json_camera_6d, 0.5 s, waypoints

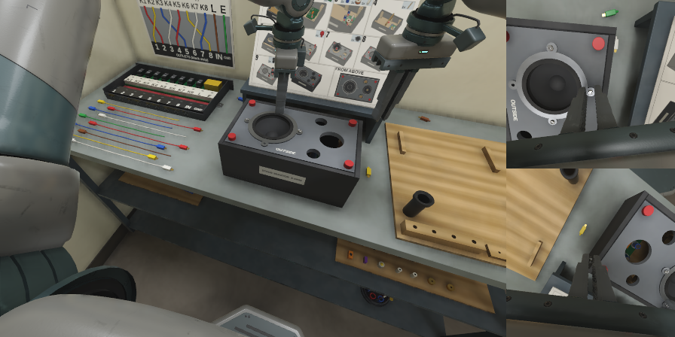R 307 -133 540, 0 64 77, -100 7 -6, 8. L 76 -176 636, 0 64 77, 10 -76 64, 15. Base. Camera 1323, 0 -64 -77
{"right": {"position": [0.307, -0.133, 0.540], "rotation": [0.090, 0.765, -0.638, -0.996, 0.071, -0.055], "gripper": 0.008}, "left": {"position": [0.076, -0.176, 0.636], "rotation": [-0.995, -0.079, 0.065, 0.102, -0.761, 0.640], "gripper": 0.015}, "base": [0.000, 0.000, 0.000]}

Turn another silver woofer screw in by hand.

{"right": {"position": [0.307, -0.133, 0.539], "rotation": [0.090, 0.764, -0.638, -0.996, 0.071, -0.055], "gripper": 0.000}, "left": {"position": [0.076, -0.176, 0.637], "rotation": [-0.997, -0.061, 0.049, 0.078, -0.764, 0.641], "gripper": 0.000}, "base": [0.000, 0.000, 0.000]}
